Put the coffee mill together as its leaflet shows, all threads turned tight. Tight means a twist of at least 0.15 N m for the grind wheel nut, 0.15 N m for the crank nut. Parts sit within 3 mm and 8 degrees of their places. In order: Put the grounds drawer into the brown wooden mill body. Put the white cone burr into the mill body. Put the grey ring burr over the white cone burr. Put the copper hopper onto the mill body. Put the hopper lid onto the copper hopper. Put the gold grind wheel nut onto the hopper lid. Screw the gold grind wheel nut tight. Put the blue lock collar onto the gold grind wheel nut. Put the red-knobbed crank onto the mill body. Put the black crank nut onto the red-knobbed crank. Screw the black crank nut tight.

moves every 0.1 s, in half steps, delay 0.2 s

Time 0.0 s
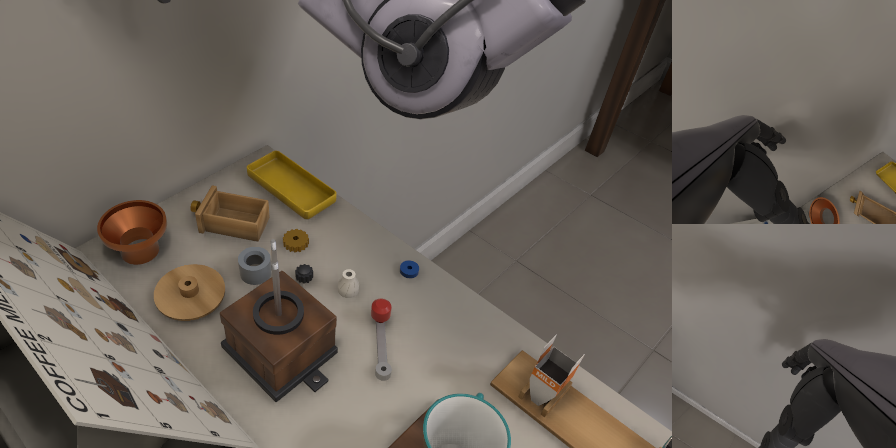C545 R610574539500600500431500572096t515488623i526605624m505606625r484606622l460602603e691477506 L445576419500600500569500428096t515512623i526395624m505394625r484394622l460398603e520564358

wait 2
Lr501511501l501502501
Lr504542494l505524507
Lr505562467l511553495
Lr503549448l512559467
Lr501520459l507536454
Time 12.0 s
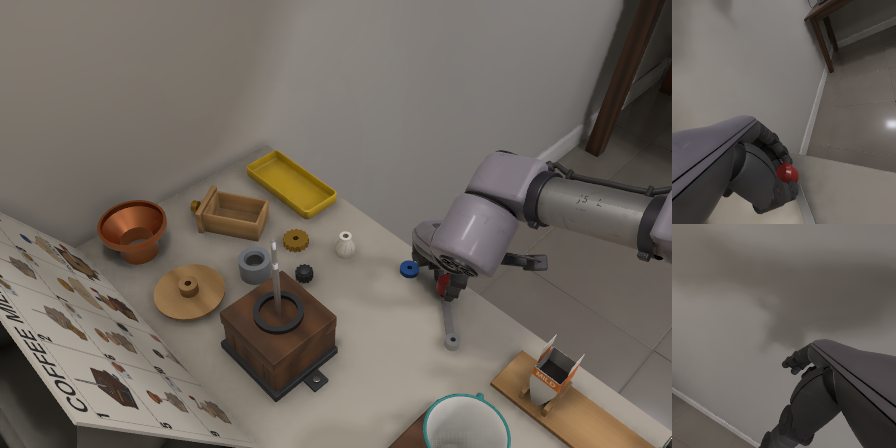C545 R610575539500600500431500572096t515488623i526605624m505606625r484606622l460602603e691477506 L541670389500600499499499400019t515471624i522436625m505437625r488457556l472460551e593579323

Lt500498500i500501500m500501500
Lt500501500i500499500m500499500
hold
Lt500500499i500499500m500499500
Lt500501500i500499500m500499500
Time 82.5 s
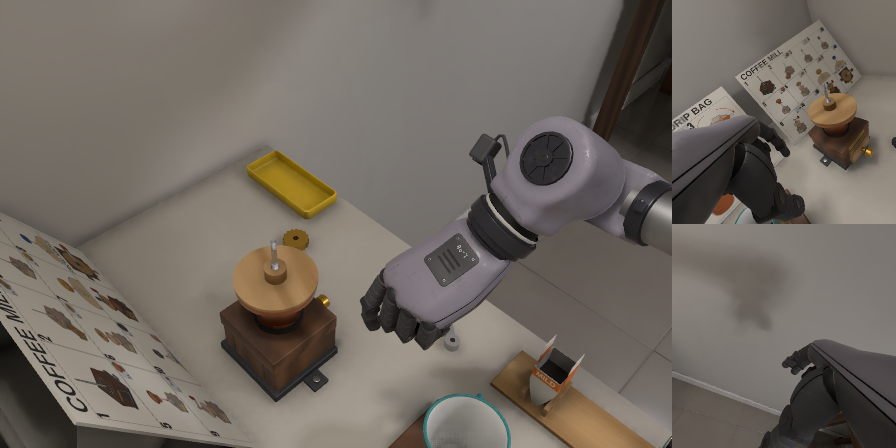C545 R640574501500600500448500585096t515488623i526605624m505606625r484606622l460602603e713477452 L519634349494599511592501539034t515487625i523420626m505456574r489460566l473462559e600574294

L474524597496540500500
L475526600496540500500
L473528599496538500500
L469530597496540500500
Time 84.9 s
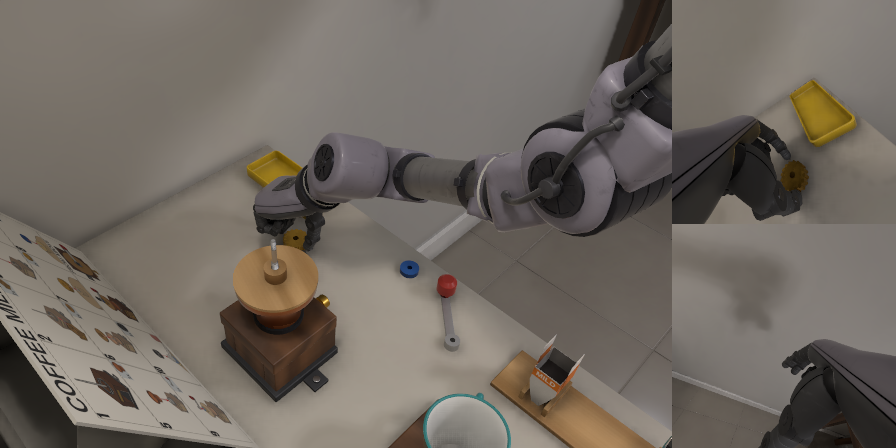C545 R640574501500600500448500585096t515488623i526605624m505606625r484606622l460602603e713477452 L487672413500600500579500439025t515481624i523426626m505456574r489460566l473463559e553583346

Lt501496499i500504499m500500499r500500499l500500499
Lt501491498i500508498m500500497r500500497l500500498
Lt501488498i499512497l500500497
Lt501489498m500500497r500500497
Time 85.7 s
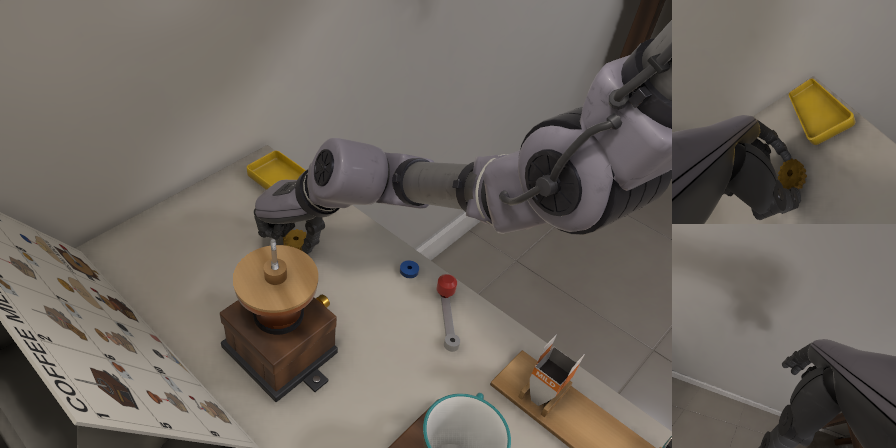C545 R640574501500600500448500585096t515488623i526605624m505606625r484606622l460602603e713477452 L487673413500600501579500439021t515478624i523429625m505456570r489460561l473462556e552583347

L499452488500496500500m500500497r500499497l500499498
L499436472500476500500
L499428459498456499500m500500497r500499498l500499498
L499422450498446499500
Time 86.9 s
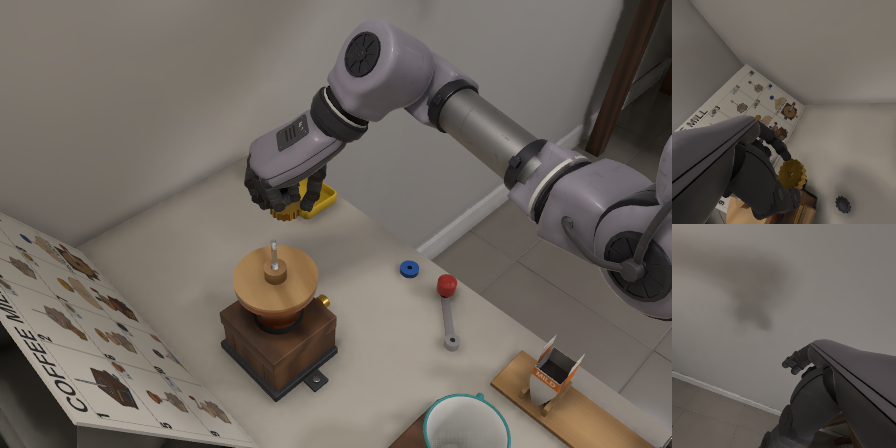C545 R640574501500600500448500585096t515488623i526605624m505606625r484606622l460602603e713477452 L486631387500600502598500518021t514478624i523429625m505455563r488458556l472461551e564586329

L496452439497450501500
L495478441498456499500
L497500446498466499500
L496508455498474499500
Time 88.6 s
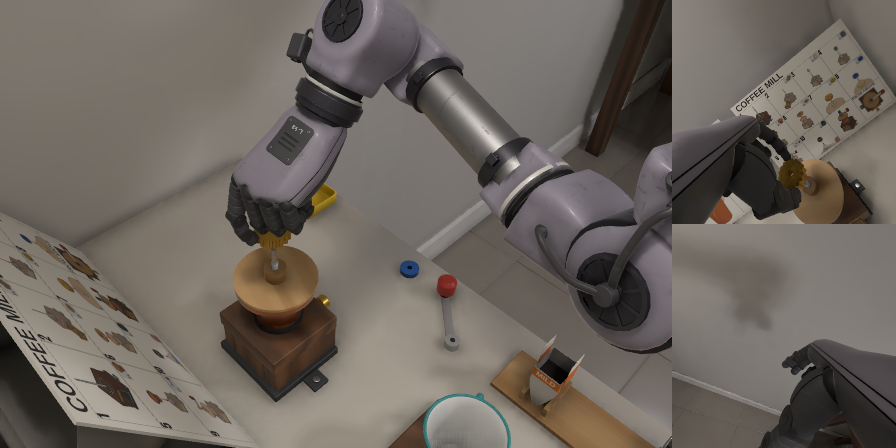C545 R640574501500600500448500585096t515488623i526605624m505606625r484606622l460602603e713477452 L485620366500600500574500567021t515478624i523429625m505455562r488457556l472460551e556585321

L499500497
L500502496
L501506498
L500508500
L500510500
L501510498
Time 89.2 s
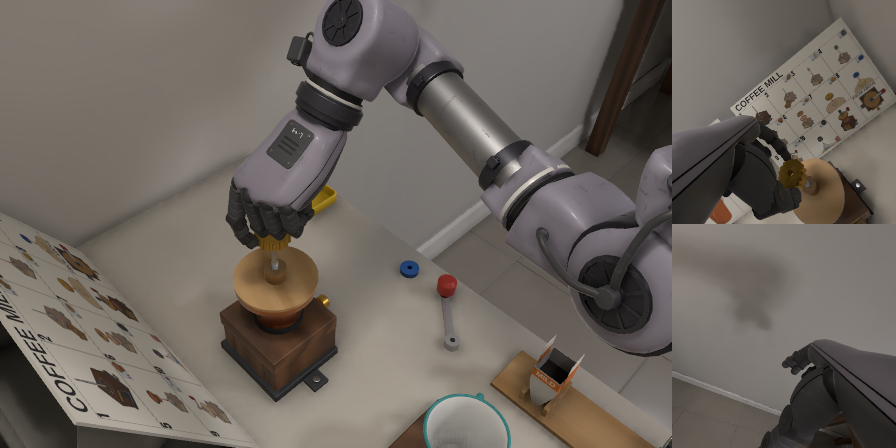C545 R640574501500600500448500585096t515488623i526605624m505606625r484606622l460602603e713477452 L485621365500600500574500567021t515478624i523429625m505455562r488457556l472460551e556585320

L501510498
L500510500
L500508500
L500508500
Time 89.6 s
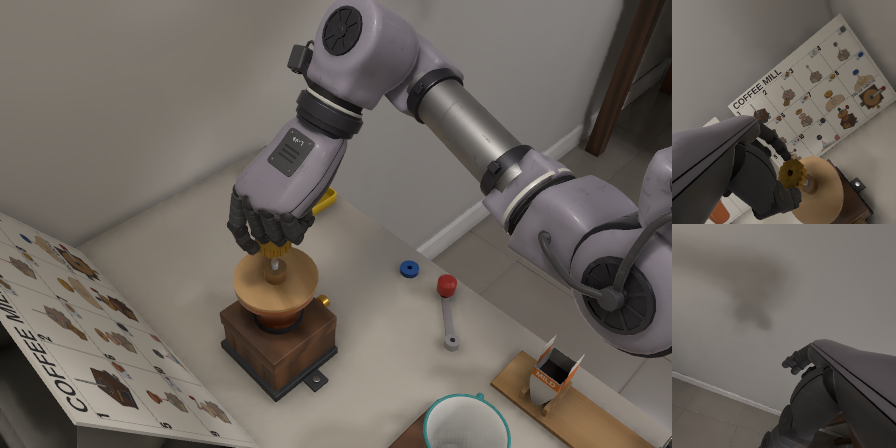C545 R640574501500600500448500585096t515488623i526605624m505606625r484606622l460602603e713477452 L485624365500600500574500567021t515478624i523429625m505455562r488457556l472460551e557585320

L500510500
L500510500
L500508500
L500508500
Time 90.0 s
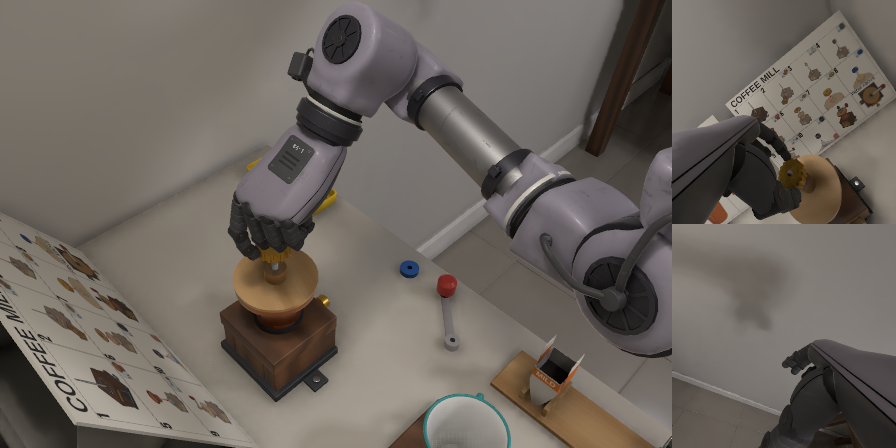C545 R640574501500600500448500585096t515488623i526605624m505606625r484606622l460602603e713477452 L485626365500600500574500567021t515478624i523429625m505455562r488457556l472460551e557586320

L500508500
L500510500
L498510499
L500510500
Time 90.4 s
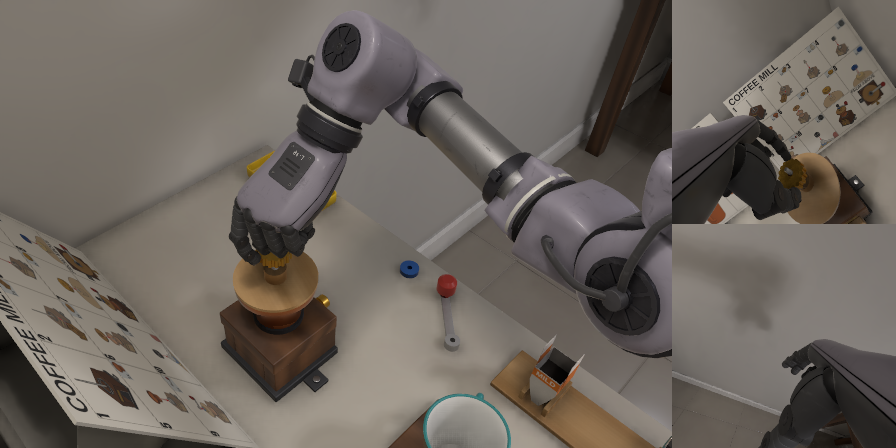C545 R640574501500600500448500585096t515488623i526605624m505606625r484606622l460602603e713477452 L485628365500600500574500567021t515478624i523429625m505455562r488457556l472460551e558586320

L500508500
L500508500
L500508500
L500508500
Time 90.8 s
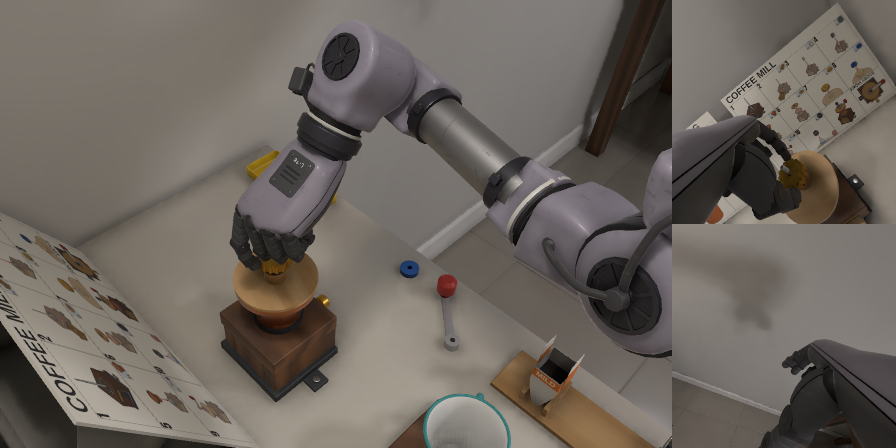C545 R640574501500600500448500585096t515488623i526605624m505606625r484606622l460602603e713477452 L485630365500600500574500567021t515478624i523429625m505455562r488457556l472460551e558586320

L500506500
hold
L500502500
hold
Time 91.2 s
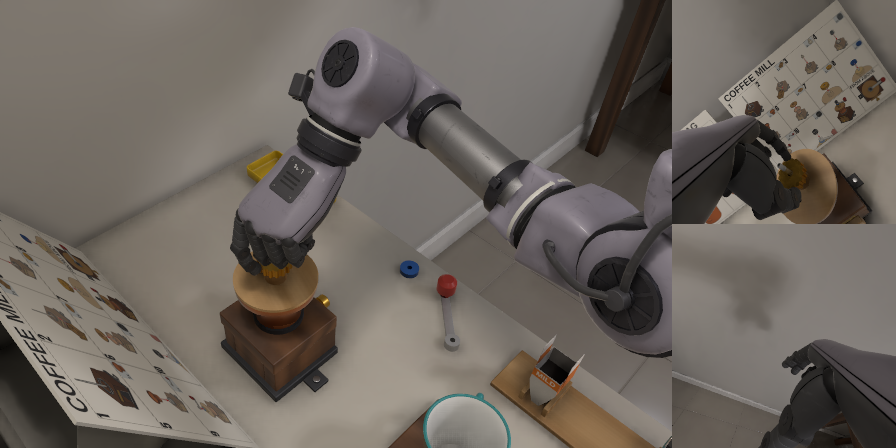C545 R640574501500600500448500585096t515488623i526605624m505606625r484606622l460602603e713477452 L485632365500600500574500567021t515478624i523429625m505455562r488457556l472460551e558586320

L500502500
L500502500
L500504500
L500500500
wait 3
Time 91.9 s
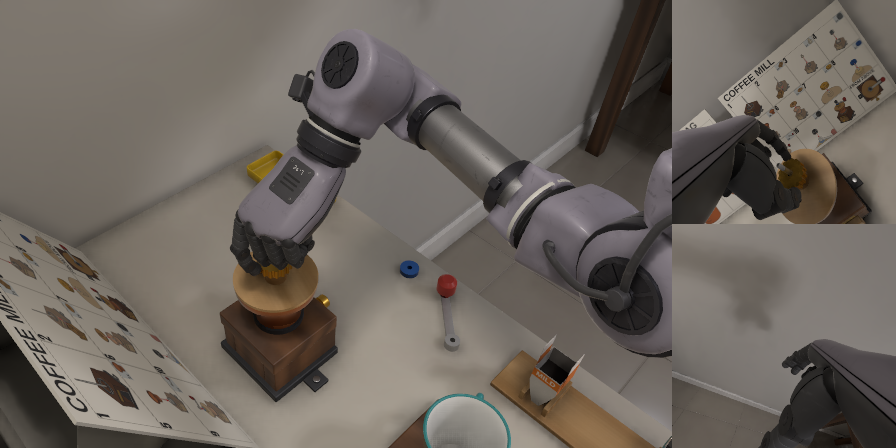C545 R640575501500600500448500585096t515488623i526605624m505606625r484606622l460602603e713477452 L485632365500600500574500567021t515478624i523429625m505455562r488457556l472460551e558586320

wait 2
L497500501500526500500t501487498i499512498
L497500501500554500500t501486497i499513497
L496500498500580500500
L496500498500598500500
L496500498500606500500i499513497
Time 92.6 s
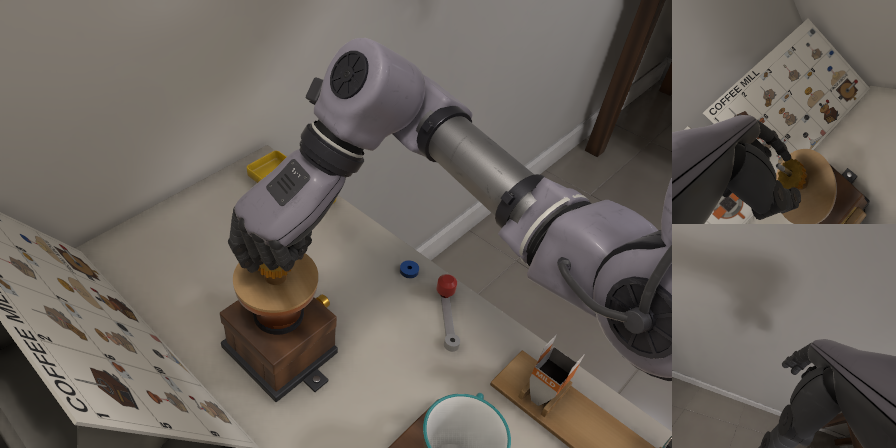C545 R640574501500600500448500585096t515488623i526605624m505606625r484606622l460602603e713477452 L485632365500600500589500545021t514478624i523429625m505455562r488457556l472460551e560585315

L496500500502606501500
L496500500502608501500
L495500502502608501500
L496500503501608498500
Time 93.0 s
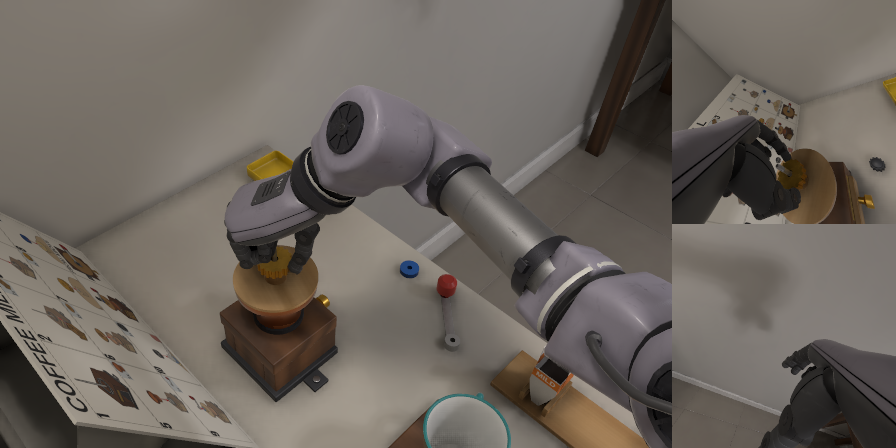C545 R640574501500600500448500585096t515488623i526605624m505606625r484606622l460602603e713477452 L484632365500600499595500467021t514478624i523429625m505455562r488457556l472460551e556579293

L496500503501608498500
L496500503501602498500
L496500503501594498500
L498500504501590498500
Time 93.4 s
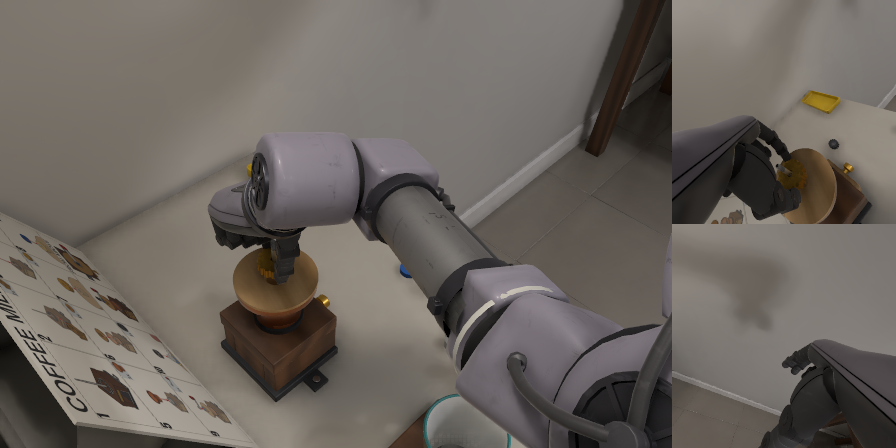C545 R640575501500600500448500585096t515488623i526605624m505606625r484606622l460602603e713477452 L484632366499600499541500409021t514479624i523430625m505455562r488457556l472460551e537564277

L498500504501592498500
L498500504499596497500
L501498503499602497500
L501498503501606498500
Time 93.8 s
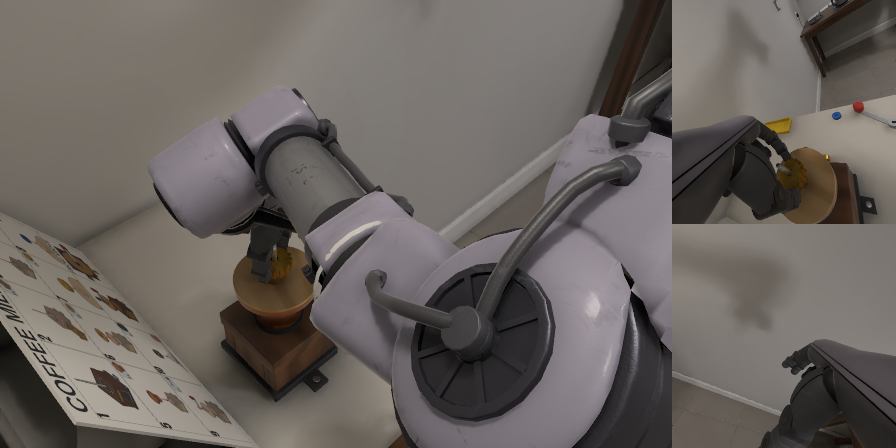C545 R640575501500600500448500585096t515488623i526605624m505606625r484606622l460602603e712477452 L483632367499600500465500406021t515478624i523429625m505455562r488457556l472460551e518555284

L503500504498606499500
L503498504498604499500
L503498504498594499500
L502500501496576500500t501492498i499509498
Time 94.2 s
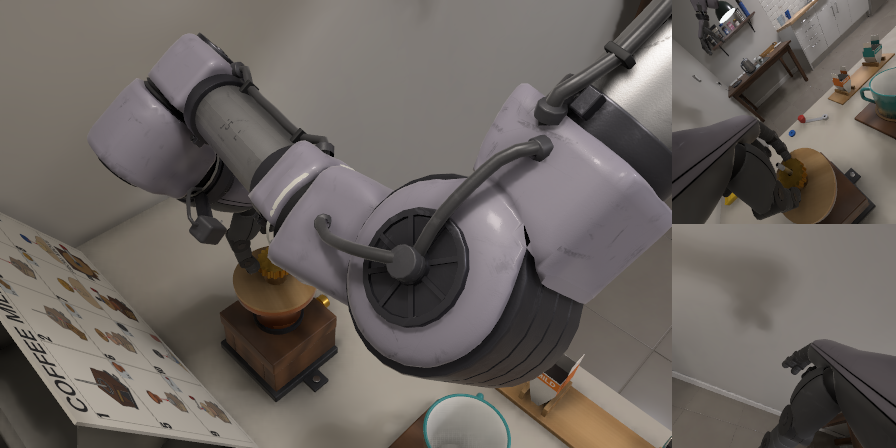C545 R640575501500600500448500585096t515488623i526605624m505606625r484606622l460602603e712477452 L484632367499600502413500451021t515478624i523429625m505455562r488457556l472460551e516563299

L502498501496554500500t500499500i500502500
Lt500501500i500499500
L497500501498484499500
L496500500498446499500t500501500
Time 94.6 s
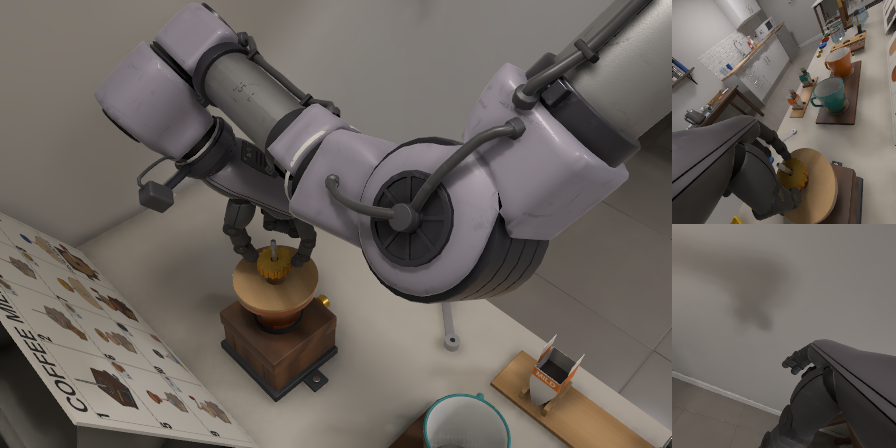C545 R640574501500600500448500585096t515488623i526605624m505606625r484606622l460602603e712477452 L485632367500600502400500498022t515479624i523428626m505455562r488457556l472460551e518570317

L496500498500420500500t500501500i500499500
L497500496500404500500t500504500i500496500
L497500496500398500500t500504500
L497498496503398499500m500500501r500500501l500500501
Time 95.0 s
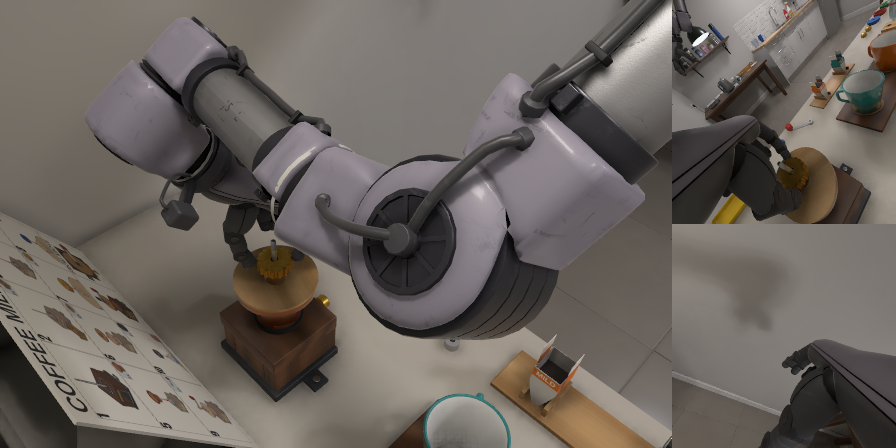C545 R640574501500600500448500585096t515488623i526605624m505606625r484606622l460602603e713477452 L484632367499600500410499456024t515480624i523426626m505455562r488457556l472460551e516567308

L499500497503396499500t500502500m500501505r500502505l500501504
L500500496503398499500m500502507r500501505l500501504
L502500496502404501500m500502508r500501505l500501504
L502500496504408502500m500500506r500501505l500501504
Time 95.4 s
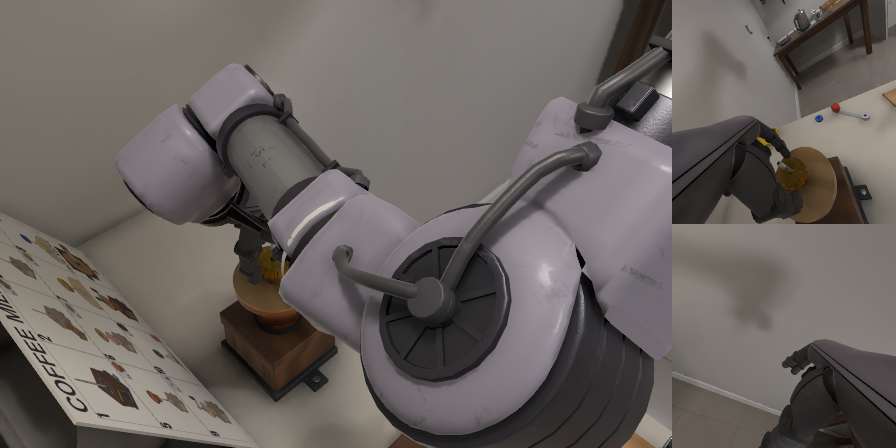C545 R640575501500600500448500585096t515488623i526605624m505606625r484606622l460602603e713477452 L483632366499600499467499406029t515484624i523423626m505456566r488458559l472460554e517556286

L503500499504408502500m500499504
L503500499502406501500r500501503l500501503
L503500499502406501500m500500501
L504500497501398503500m500500501l500501501
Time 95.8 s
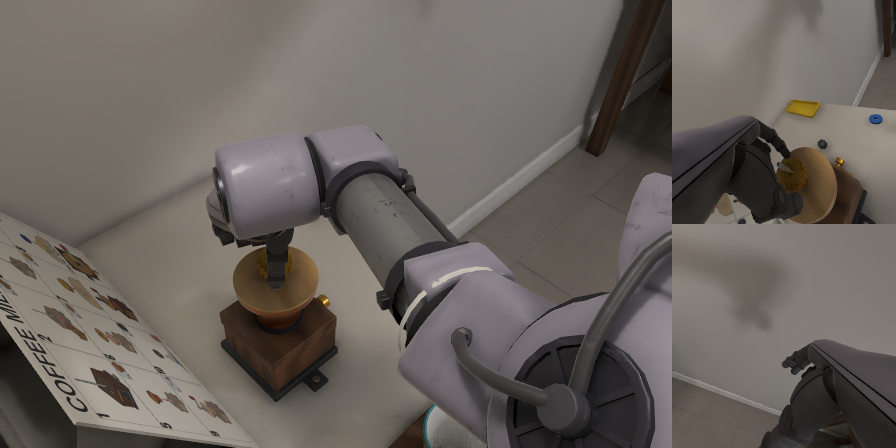C545 R640575501500600500448500585096t515488623i526605624m505606625r484606622l460602603e713477452 L483632366500600499535499406029t515484624i523423626m505456573r489459565l473461558e529558276

L504500497501398503500
L503500499501396503500
L503500499499398502500
L504500500497398501500
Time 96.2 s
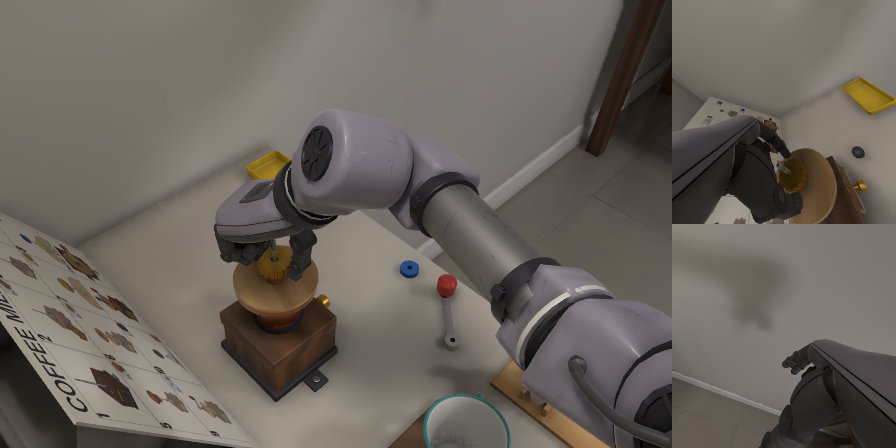C545 R640574501500600500448500585096t515488623i526605624m505606625r484606622l460602603e713477452 L484632365500600501590500455029t515484624i523423626m505456574r489460566l473463560e549573284

L504500500497400501500
L504500502499398502500
L505500503499396502500
L504500505498400499500t500499500i500502500
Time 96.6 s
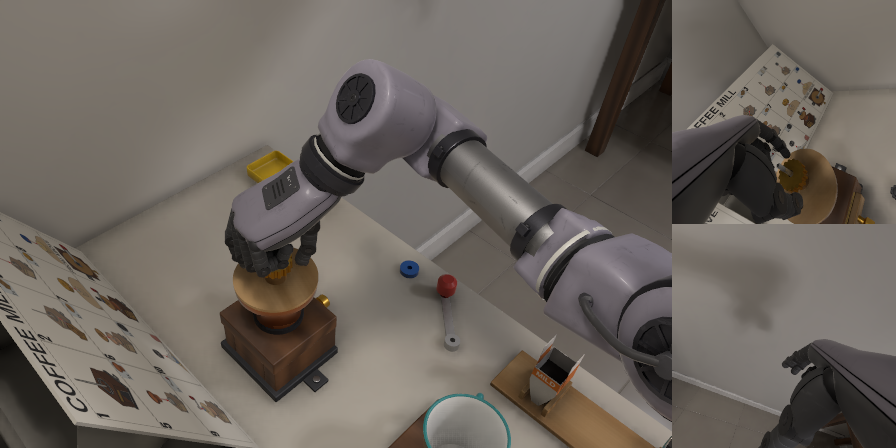C545 R640575501500600500448500585096t515488623i526605624m505606625r484606622l460602603e713477452 L485632365500600501595500530029t515484624i523423626m505456574r489460566l473463560e560583305

L503498504498408499500t500495500i499505500
L501498503498420499500
L502502501498440499500t500496500i499505500
L502502501498462499500t500497500i499505500
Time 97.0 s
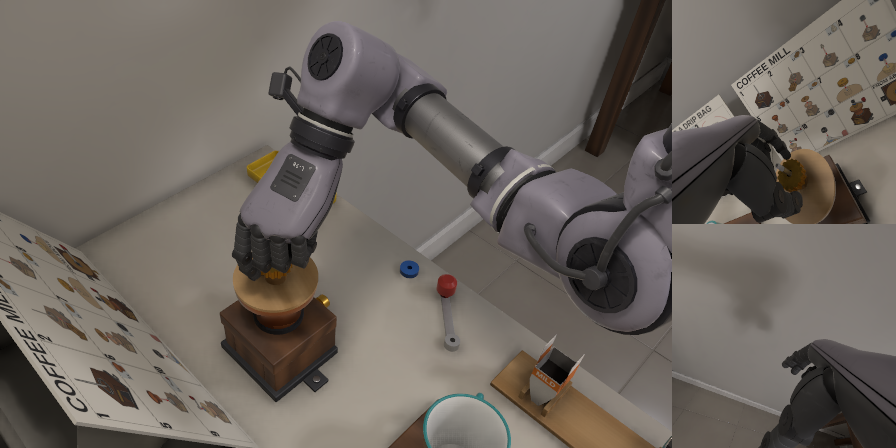C545 R640574501500600500448500585096t515488623i526605624m505606625r484606622l460602603e713477452 L485632366499600501553499585025t515481624i523426626m505456574r489460566l473463560e556586324

L502502501498480499500t500501500i500501500
L500502500498492499500t501495499i500506498m500500499r500500499l500500499
Lt501490498i499511497m500500497r500500497l500500497
Lt501487497i499514496
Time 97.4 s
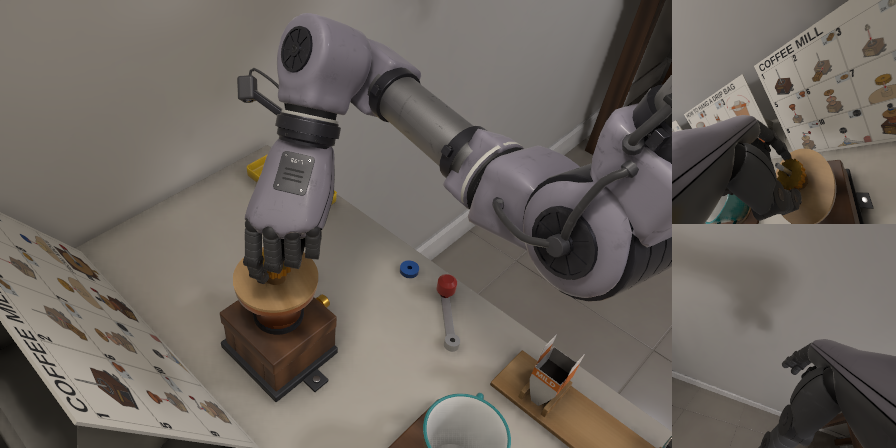C545 R640575501500600500448500585096t515488623i526605624m505606625r484606622l460602603e713477452 L486632366500600500531500595023t515480624i523428626m505456574r489460566l473463560e551585331

Lt501487498i499513497m500500497r500500497l500500497
Lt501487498i499514497m500500497r500500497
L502500501m500500497l500500498
L503500499m500500497r500500497l500500498
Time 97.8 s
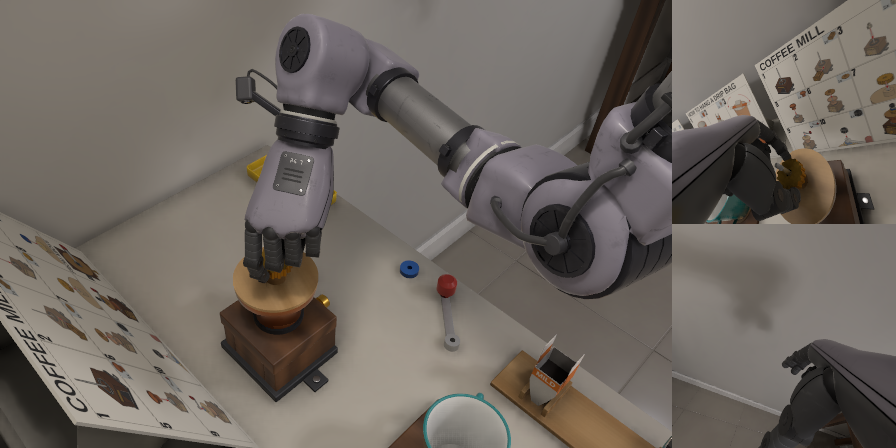C545 R640575501500600500448500585096t515488623i526605624m505606625r484606622l460602603e713477452 L486633366500600500530500595020t514478624i523430625m505456570r489460562l473463556e550584331

Lm500500497l500499498
Lm500500497r500499497l500499498
hold
Lm500500497r500499498l500499498
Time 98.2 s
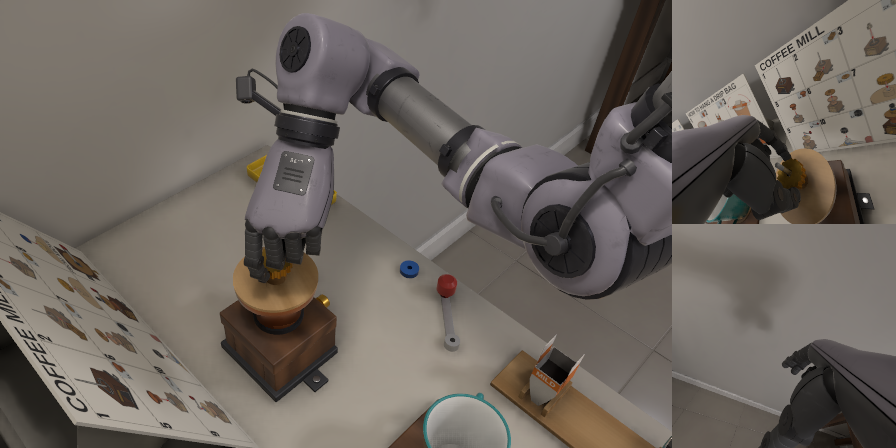C545 R640574501500600500448500585096t515488623i526605624m505606625r484606622l460602603e713477452 L486632366500600500530500595020t514478624i523430626m505456566r489460559l473462553e550584331

L503500499500512500500
L501502498500534500500
L501502498500560500500m500499499r500499499l500499499
L499500497500584500500
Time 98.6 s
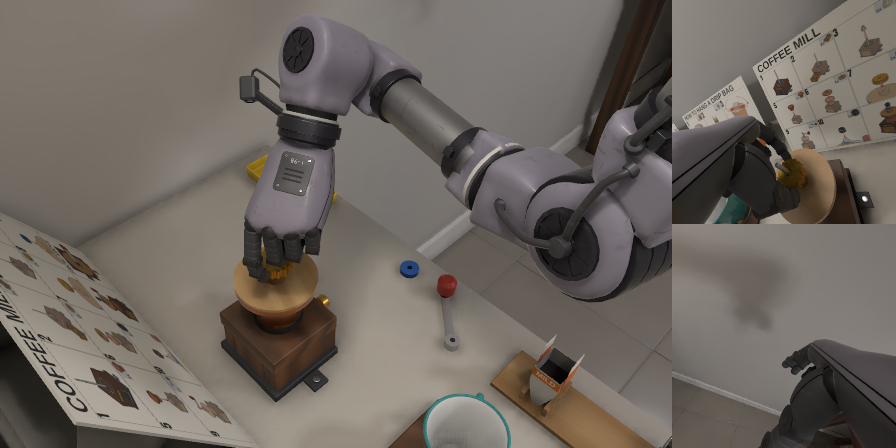C545 R640574501500600500448500585096t515488623i526605624m505606625r484606622l460602603e713477452 L486632366500600500537500593020t514478624i523430626m505456563r488459557l472461551e551585331

L499500497500596500500
L499500497500600500500
L499500497500602500500
L498500499502602501500
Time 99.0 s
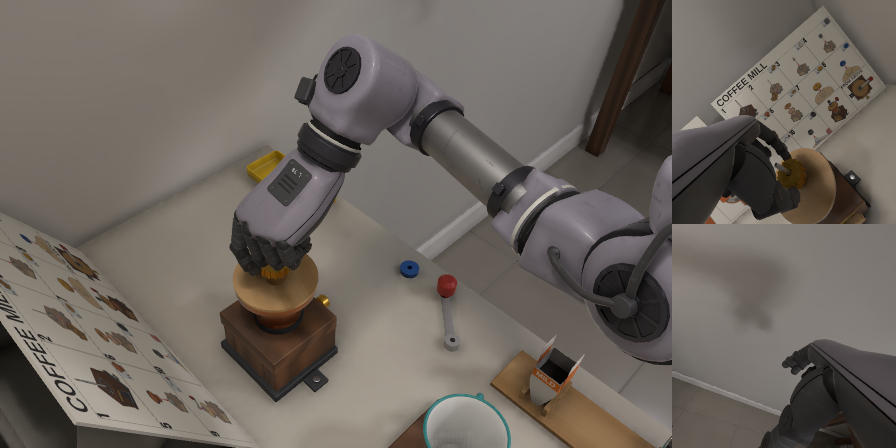C545 R640574501500600500448500585096t515488623i526605624m505606625r484606622l460602603e713477452 L485633365500600500584500554020t514478624i523430626m505455562r488458556l472460551e559586318

L498500499502604501500
L498500499502604501500
L497500501500604500500
L497500501501604498500
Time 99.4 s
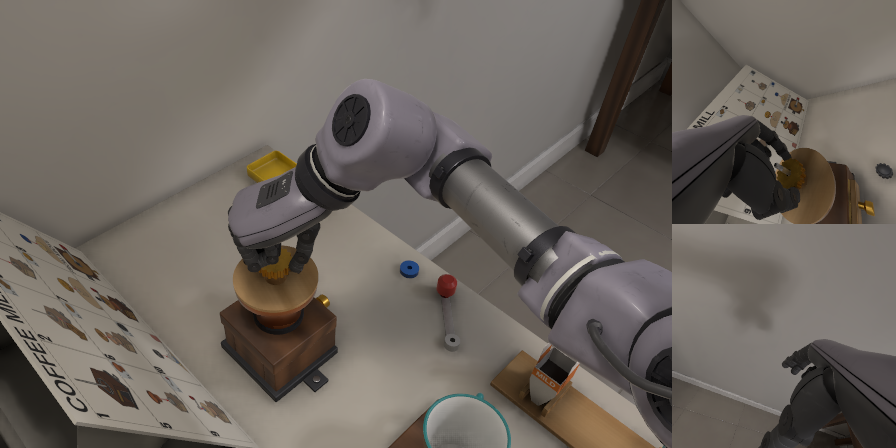C545 R640574501500600500448500585096t515488623i526605624m505606625r484606622l460602603e713477452 L484633365500600499598500481020t514478624i523430626m505455562r488458556l472460550e558581297

L499500502503602499500
L499500502503602499500t504487497r500499500
L499500502501600498500
L499500502501596498500
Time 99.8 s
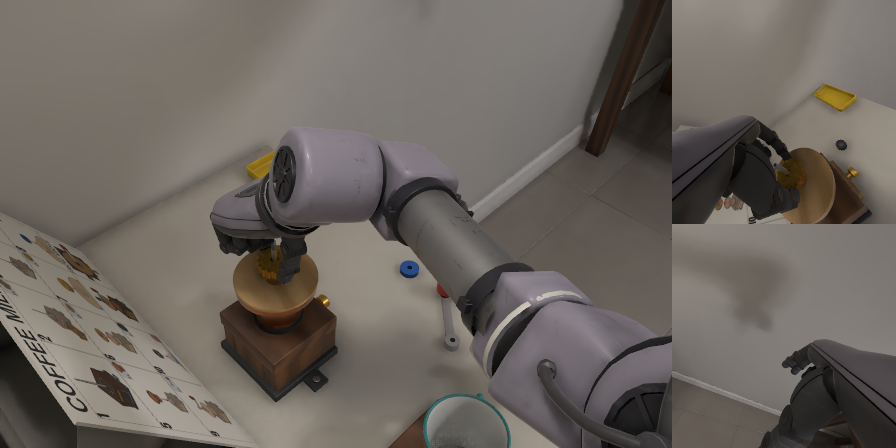C545 R640575501500600500448500585096t515488623i526605624m505606625r484606622l460602603e713477452 L484633366499600499548500412020t514478624i523430626m505455562r488457556l472460550e537564277

L499500502501594498500
L501500503499596497500
L503500504499596497500
L503498504501600498500
